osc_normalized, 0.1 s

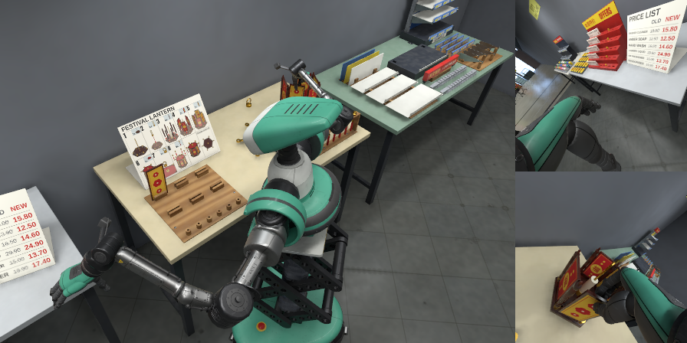R 161 -816 205, 0 -11 -99, -5 -99 11, 1, tips 15 38 124, 24 53 126, 6 55 125, -10 42 56, -22 41 51. L 494 553 330, 1 0 -100, -89 -45 -1, 96, tips 15 12 123, 21 -106 124, 4 -106 125, -13 -107 122, -28 -104 102. Base. Camera -72 973 1323, 17 -70 -69, -97 -25 3

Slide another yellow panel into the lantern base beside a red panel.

[-0.009, 0.003, -0.011, -0.008, -0.011, -0.021, 1.00, 0.000, 0.000, 0.000, 0.000, 0.000, 0.000, 0.000, 0.000, 0.000, 0.000, 0.000, 0.000, 0.000, 0.000, 0.000, 0.000, 0.000, 0.000, 0.000, 0.000, 0.000, -1.00, 0.000, 0.000, 0.000, 0.000, 0.000, 0.000, 0.000, 0.000, 0.000, 0.000, 0.000, 0.000, 0.000, 0.000, 0.000, 0.000, 0.000, 0.000]
